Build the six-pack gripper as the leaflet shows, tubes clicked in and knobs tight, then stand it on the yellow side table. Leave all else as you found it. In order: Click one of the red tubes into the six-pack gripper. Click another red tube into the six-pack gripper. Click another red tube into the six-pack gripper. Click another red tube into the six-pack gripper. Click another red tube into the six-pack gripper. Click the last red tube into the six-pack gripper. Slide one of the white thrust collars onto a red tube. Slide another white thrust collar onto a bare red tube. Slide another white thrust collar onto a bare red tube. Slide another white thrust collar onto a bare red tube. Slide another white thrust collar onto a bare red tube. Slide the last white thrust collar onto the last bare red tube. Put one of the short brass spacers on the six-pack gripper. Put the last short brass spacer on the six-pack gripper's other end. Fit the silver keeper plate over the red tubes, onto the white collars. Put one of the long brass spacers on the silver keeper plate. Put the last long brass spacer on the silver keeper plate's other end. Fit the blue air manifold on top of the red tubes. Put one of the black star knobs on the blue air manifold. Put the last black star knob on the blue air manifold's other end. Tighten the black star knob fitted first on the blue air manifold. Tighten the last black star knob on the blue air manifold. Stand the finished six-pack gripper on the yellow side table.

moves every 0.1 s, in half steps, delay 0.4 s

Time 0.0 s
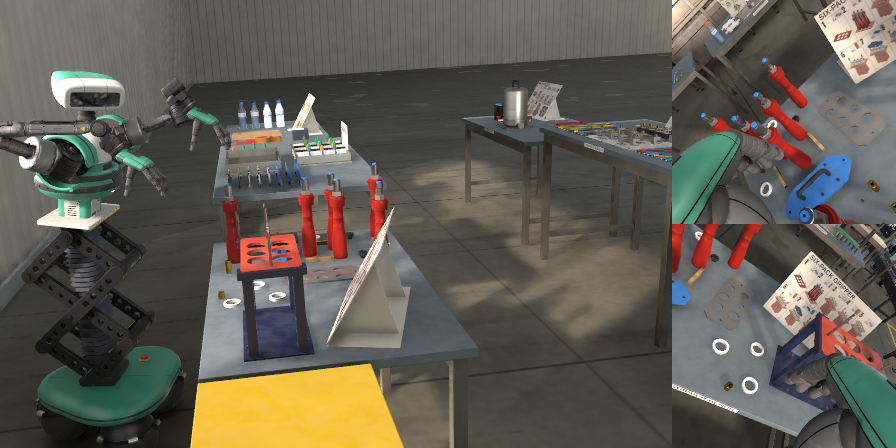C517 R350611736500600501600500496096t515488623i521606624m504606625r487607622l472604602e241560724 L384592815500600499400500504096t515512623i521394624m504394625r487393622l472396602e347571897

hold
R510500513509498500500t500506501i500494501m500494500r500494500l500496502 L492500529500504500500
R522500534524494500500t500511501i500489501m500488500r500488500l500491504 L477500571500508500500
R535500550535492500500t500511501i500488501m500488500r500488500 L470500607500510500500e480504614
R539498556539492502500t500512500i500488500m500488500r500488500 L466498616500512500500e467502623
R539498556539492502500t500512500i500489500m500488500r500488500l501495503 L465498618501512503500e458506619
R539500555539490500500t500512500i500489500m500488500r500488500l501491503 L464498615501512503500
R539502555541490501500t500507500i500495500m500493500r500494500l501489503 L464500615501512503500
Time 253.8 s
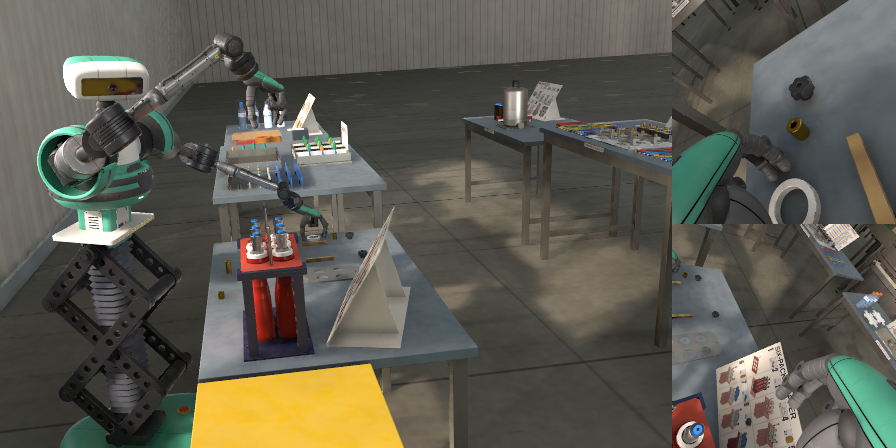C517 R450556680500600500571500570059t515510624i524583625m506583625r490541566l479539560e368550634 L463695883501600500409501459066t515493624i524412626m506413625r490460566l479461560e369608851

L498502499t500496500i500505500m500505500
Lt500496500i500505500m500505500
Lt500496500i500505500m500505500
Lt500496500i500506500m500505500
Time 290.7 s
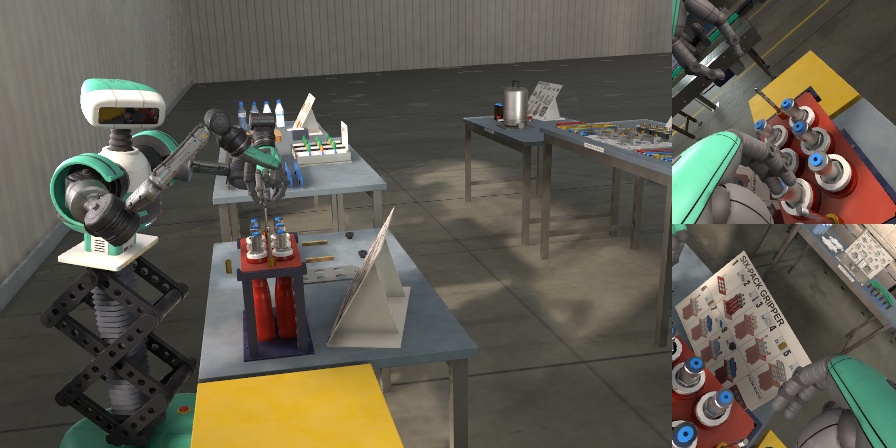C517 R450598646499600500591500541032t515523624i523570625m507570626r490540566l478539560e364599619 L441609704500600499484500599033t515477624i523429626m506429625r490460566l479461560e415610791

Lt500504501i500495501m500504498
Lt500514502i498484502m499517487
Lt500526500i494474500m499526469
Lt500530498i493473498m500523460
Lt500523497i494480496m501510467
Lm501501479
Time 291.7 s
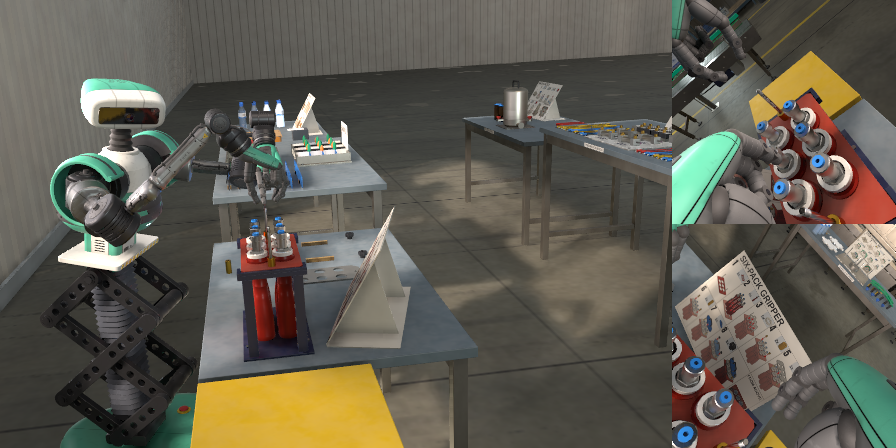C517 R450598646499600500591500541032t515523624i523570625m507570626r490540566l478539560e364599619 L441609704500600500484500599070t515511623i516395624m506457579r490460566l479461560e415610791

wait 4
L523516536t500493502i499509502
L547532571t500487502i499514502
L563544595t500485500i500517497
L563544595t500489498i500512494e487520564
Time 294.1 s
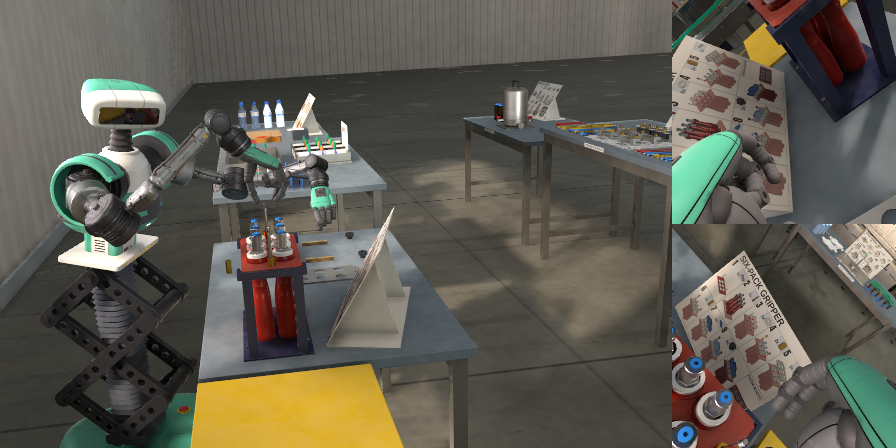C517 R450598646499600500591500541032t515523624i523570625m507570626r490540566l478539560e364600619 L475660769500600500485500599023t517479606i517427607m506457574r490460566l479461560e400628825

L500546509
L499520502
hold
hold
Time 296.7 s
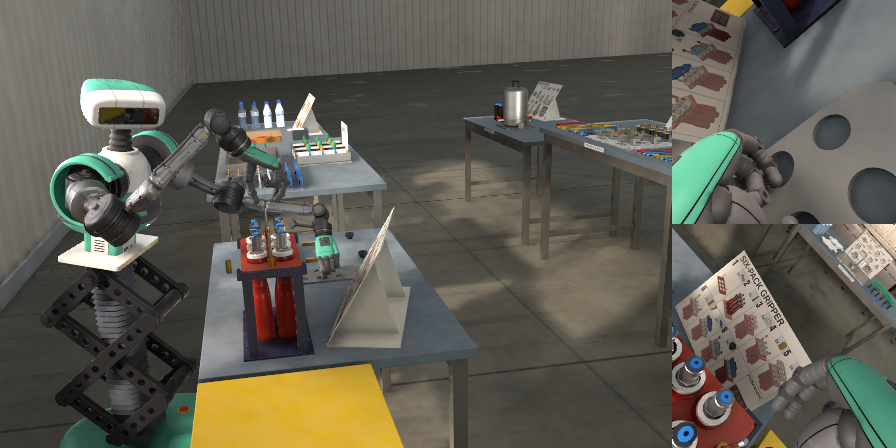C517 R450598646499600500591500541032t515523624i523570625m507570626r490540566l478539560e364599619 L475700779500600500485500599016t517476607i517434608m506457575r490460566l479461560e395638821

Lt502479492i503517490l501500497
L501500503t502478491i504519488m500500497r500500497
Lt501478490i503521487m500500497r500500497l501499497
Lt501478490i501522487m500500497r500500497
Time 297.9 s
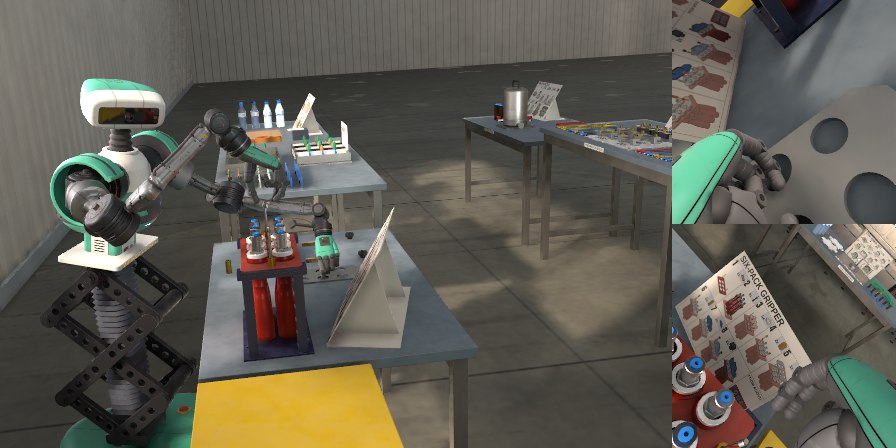C517 R450598646500600500591500541032t515523624i523570625m507570626r490540566l478539560e364599619 L475700779500600500485500599011t516473607i518437609m506456566r490460558l479460553e395638822

hold
Lm500499499r499499499l500499499
L500500500
L500498500
L500494500r500498499
L500492500
L500486500
L501480498
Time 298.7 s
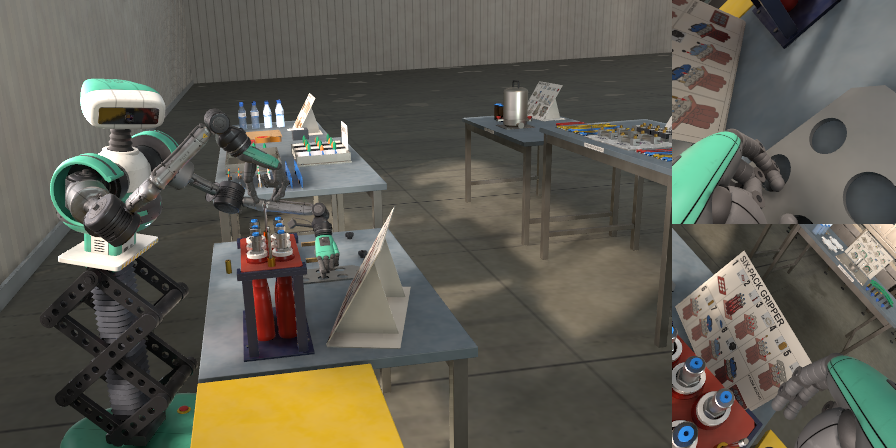C517 R450598646499600500591500541032t515523624i523570625m507570626r490540566l478539560e364599619 L475700779500600500485500599012t516473608i518437609m506455562r490458556l478458551e395638822

L501472498
L500462500
L500446500
L500428500
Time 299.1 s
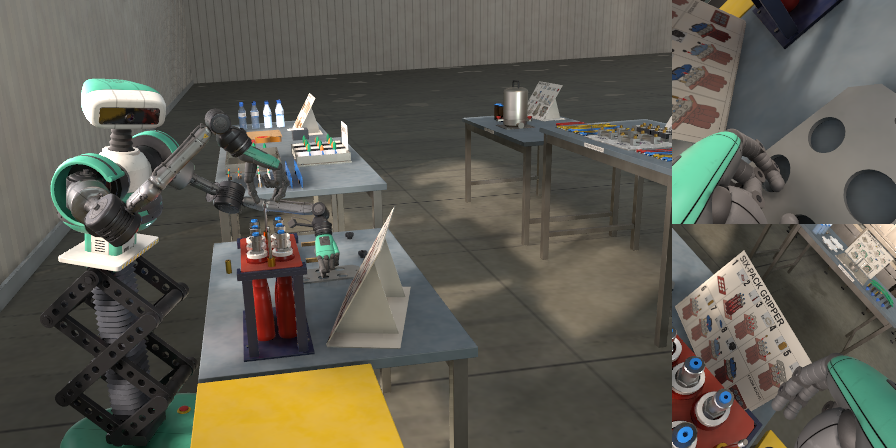C517 R450598646499600500591501541032t515523624i523570625m507570626r490540566l478539560e364599619 L475699779500600500485500599012t517473608i518437609m506455562r490457555l478458551e395638822

L500434500
L500460500
hold
hold
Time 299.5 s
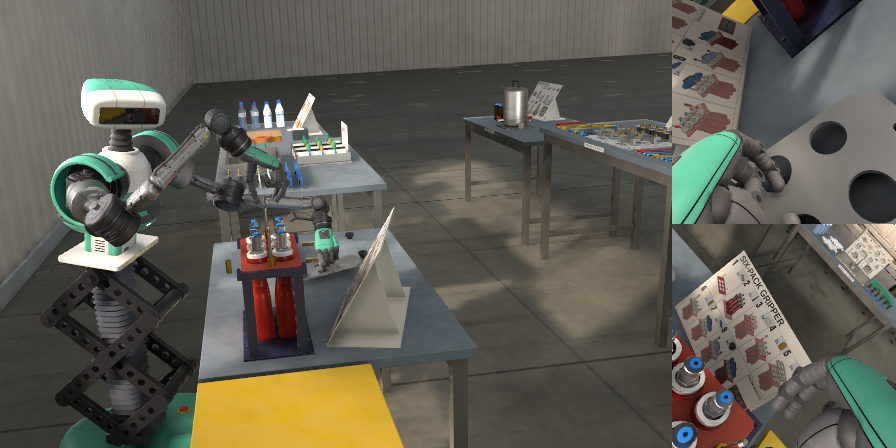C517 R450598646499600500591500541032t515523624i523570625m507570626r490540566l478539560e364599619 L475691779500600500485500599012t518473608i518437608m506455562r490457555l478458551e395636825

hold
L498510499t500478486i505522485
L498522499
L498530499
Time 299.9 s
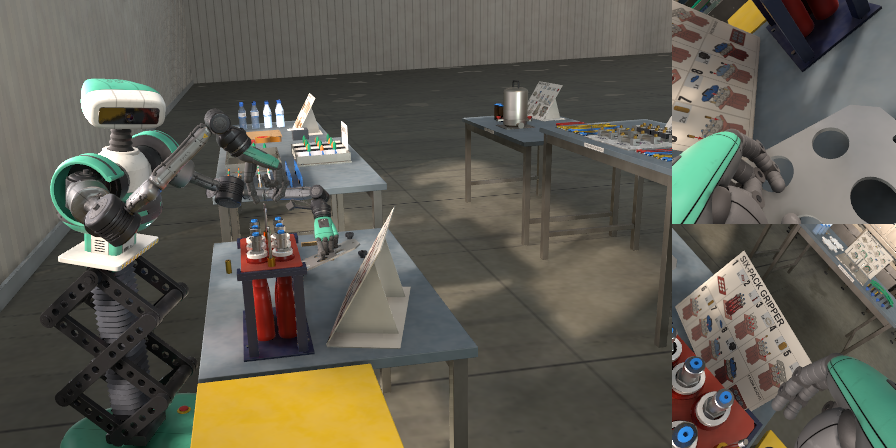C517 R450598646499600500591500541032t515523624i523570625m507570626r490540566l478539560e364599619 L475684779500600500485500599012t518473609i518438608m506455562r490457555l478458551e395635826

L500530500
L498530499
L497530501
L499528502e502502495
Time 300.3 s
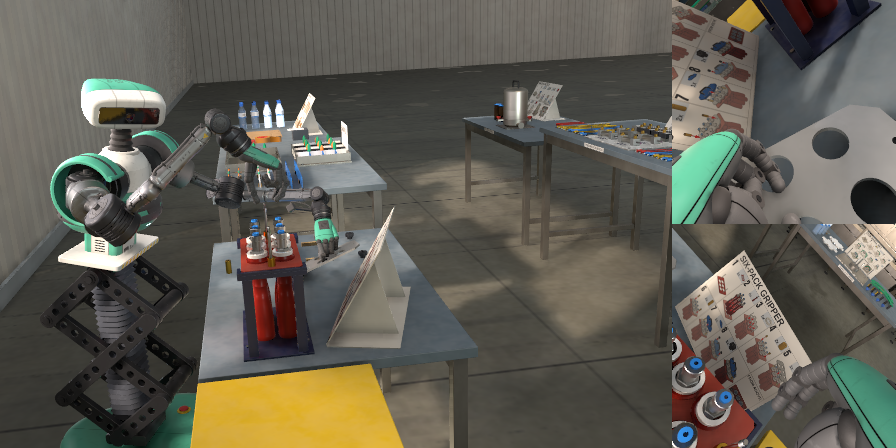C517 R450598646499600500591500541032t515523624i523570625m507570626r490540566l478539560e364599619 L475687779500600500485500599011t518473609i518438608m506455562r490457555l478458551e395636825

L499528502e503502493
L500522500e503502493
L498520499e501504494
L498514499e500504496
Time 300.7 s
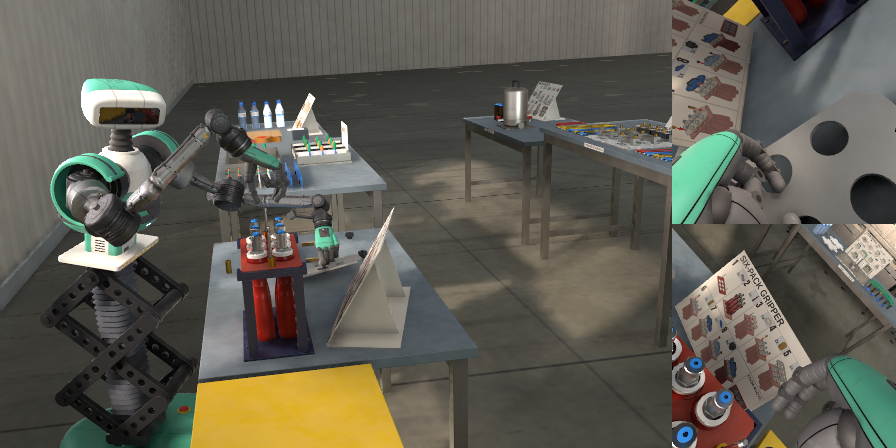C517 R450598646499600500591500541032t515523624i523570625m507570626r490540566l478539560e364599619 L475693779500600500485500599011t518473609i518438608m506455562r490457555l478458551e395637824

L498512499e500504496
L500508500e501504498
hold
hold
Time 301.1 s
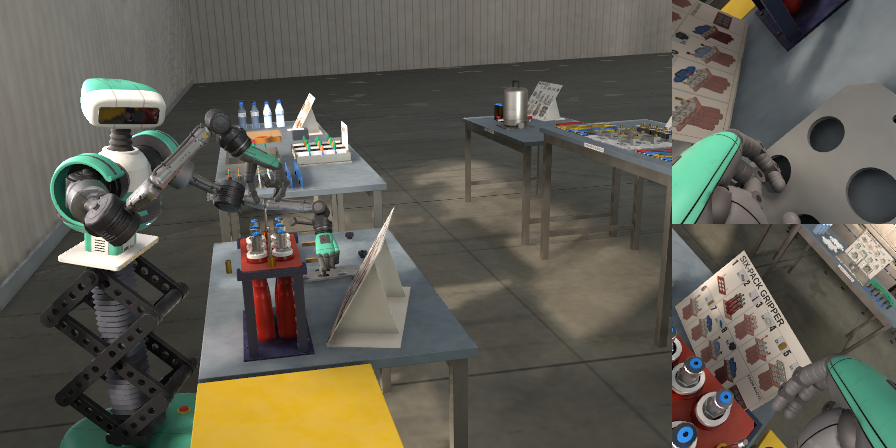C517 R450598646499600500591500541032t515523624i523570625m507570626r490540566l478539560e364599619 L475699779500600500485500599011t518472608i518437610m506455562r490457555l478458551e395638822

hold
hold
L498510499t499489495i502513493
Lt500500501i500501500
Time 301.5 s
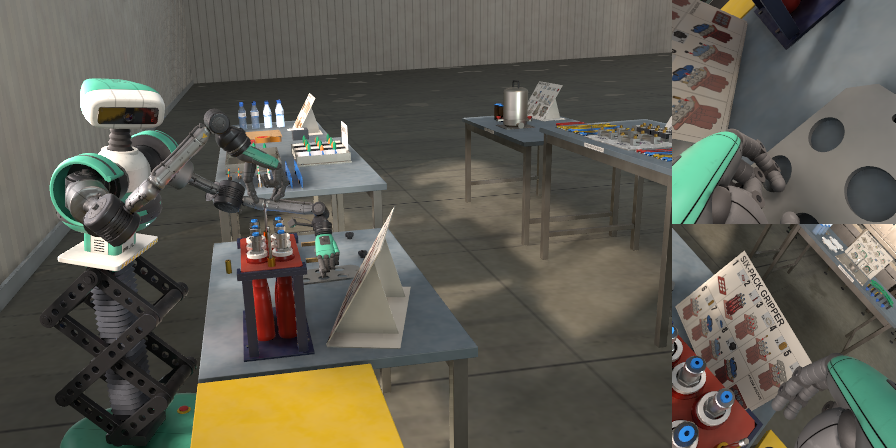C517 R450598646499600500591500541032t515523624i523570625m507570626r490540566l478539560e364599619 L475699779500600500485500599011t518472608i518437610m506455562r490457555l478458551e395638822

Lt500501500i500499500
L500510500t500502500i500498500
Lt500502499i500497500
Lt500503500i500496501
Lt499508499i499489499m500501504r500502504l500501503
Lt497510500i498487499m500501506
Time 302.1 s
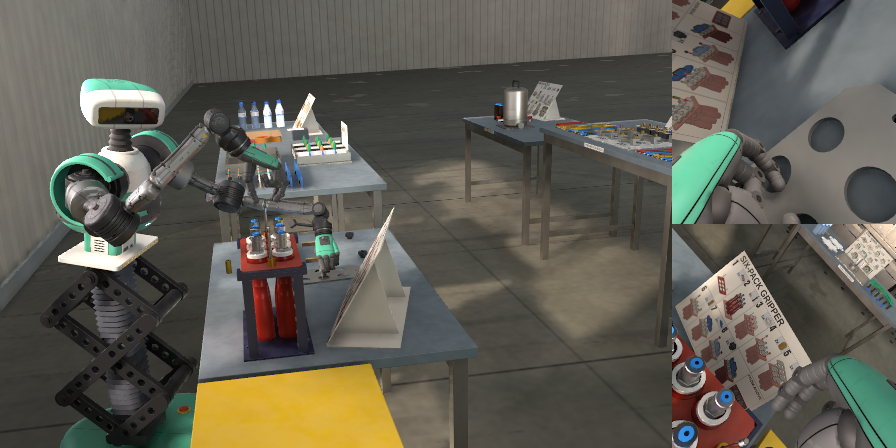C517 R450598646499600500591500541032t515523624i523570625m507570626r490540566l478539560e364599619 L475700779500600500485500599013t518473608i518436609m506455562r490457555l478458551e395638822

Lt497509499i498488499m500499507r500502507l501502506
Lt498505499i499493499m500500506r500500504l500501503
L498482504t500499499i500499499m500500506r500501506l501501505
L498446504t501493498i501507498m500501503r500501503
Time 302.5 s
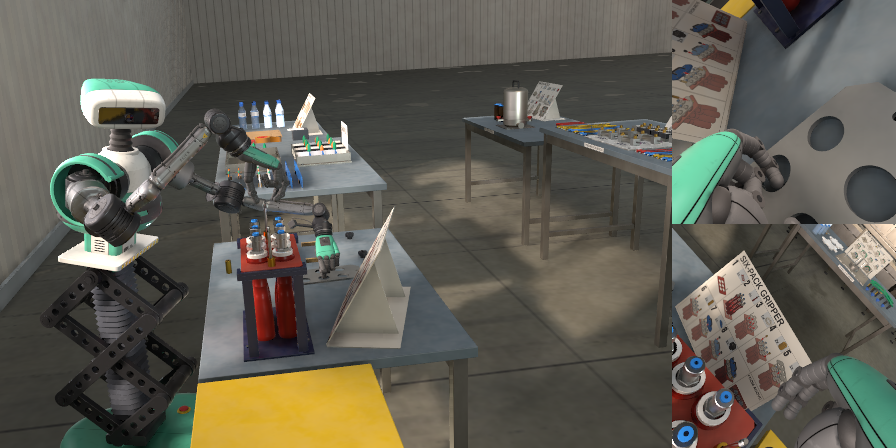C517 R450598646499600500591500541032t515523624i523570625m507570626r490540566l478539560e364599619 L475700779500600500485500599023t517480607i517427608m506456566r490458558l478459553e395638822

L499412502t501484496i502516496m500500499r500501500l501500500
L500398500t502478493i503521492m500500497r500500497l501500497
L500418500t500503501i500499502m500500502r500500501l500500501
L500458500i498491504m500500502l500500502
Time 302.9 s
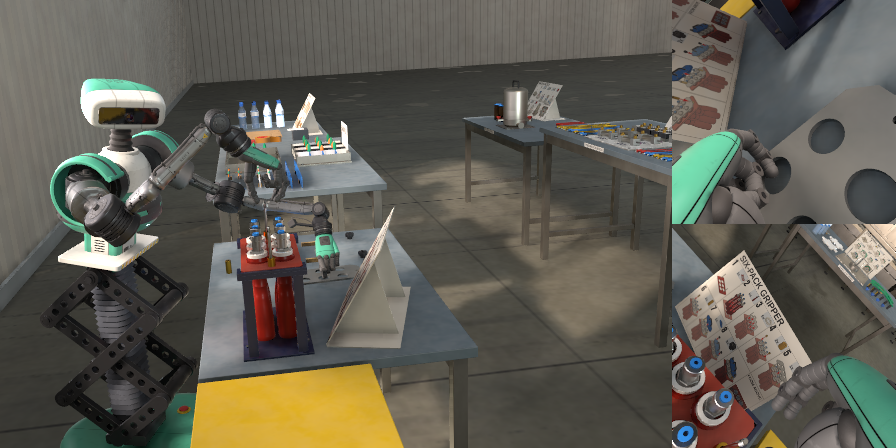C517 R450598646499600500591500541032t515523624i523570625m507570626r490540566l478539560e364599619 L475696779500600500485500599027t516482606i516423606m506456573r490460565l479461558e395637823

L500490500r500500502l500500502
Lm500500501r500500501l500500501
Lr500500501
L498506499
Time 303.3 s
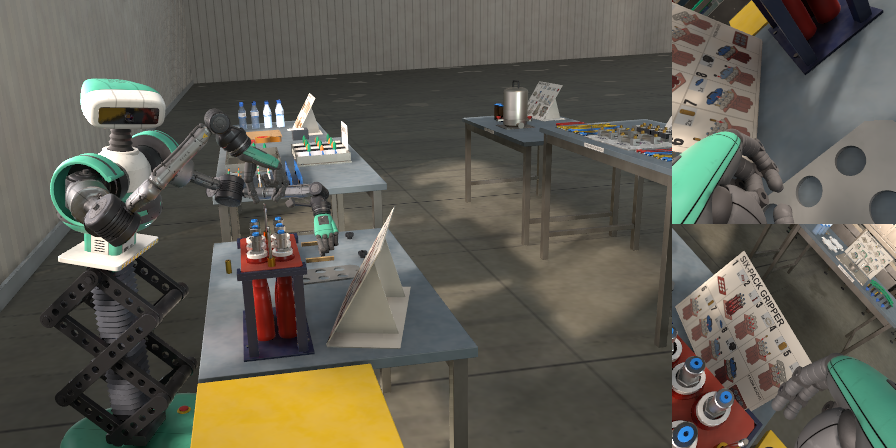C517 R450598646499600500591500541032t515523624i523570625m507570626r490540566l478539560e364599619 L475680779501600500485500599015t517474605i517432606m506456573r490460565l479461558e395633827

L502536501500496500500
L504570502500492500500
L505588502500492500500
L504580502500494500500
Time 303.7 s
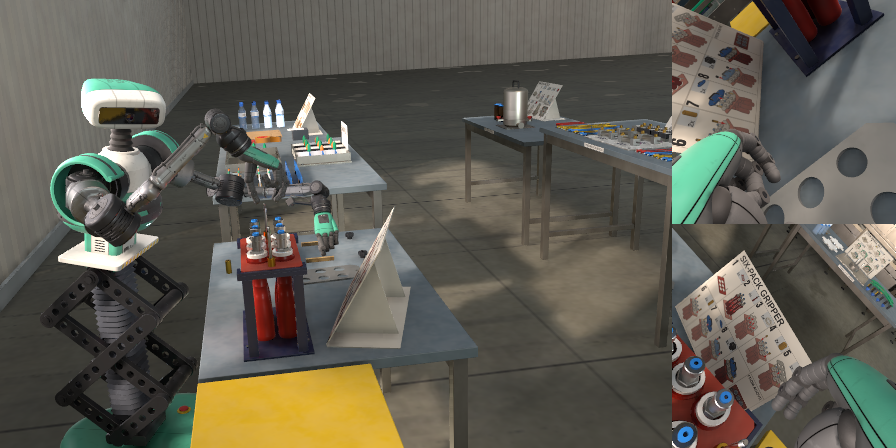C517 R450598646499600500591500541032t515523624i523570625m507570626r490540566l478539560e364599619 L475681779500600500485500599023t516480606i517427607m506456574r490460566l478461559e395633827

L502560501
L499540502
L499520502
L499508502
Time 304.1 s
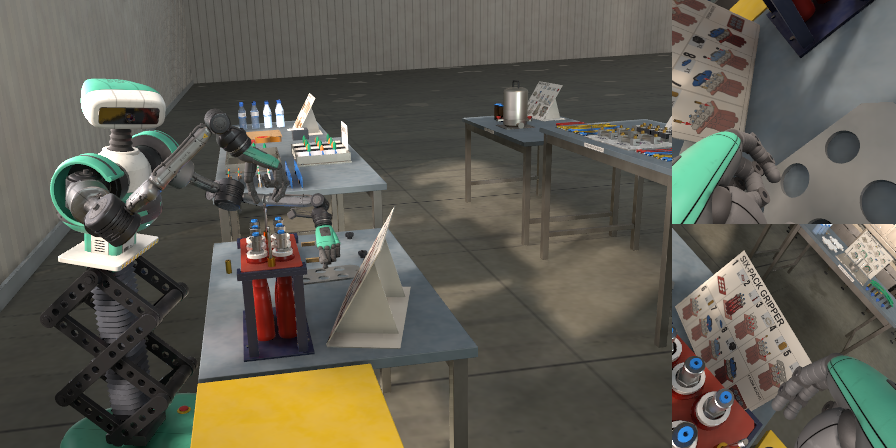C517 R450598646499600500591500541032t515523624i523570625m507570626r490540566l478539560e364599619 L476694780500600500480500598023t516480606i517427607m506456574r490460566l478461559e395637824

hold
hold
L499504502t500498501i500502501
L499502502t500496500i500504500
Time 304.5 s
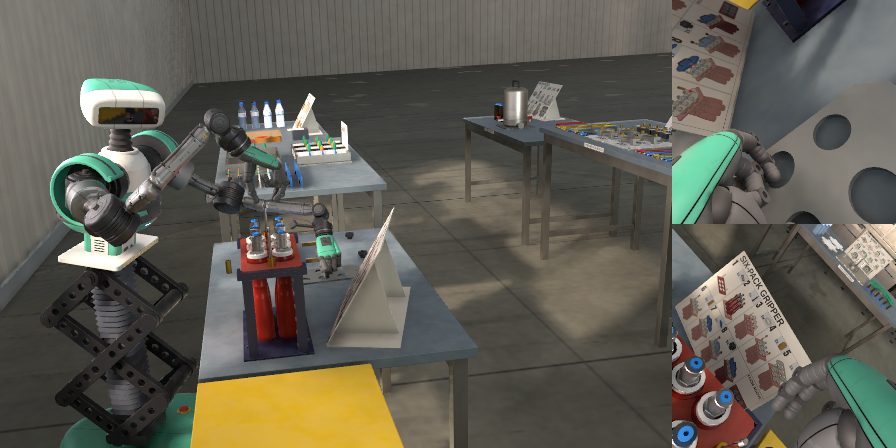C517 R450597646500600500591500541032t515523624i523570625m507570626r490540566l478539560e364599619 L476700780500600500480500598023t516480606i517427607m506456574r490460566l478461559e395639821

hold
Lt500495500i500505501
Li500504501
Lt500497500i500505500
Lt500502500i501505500
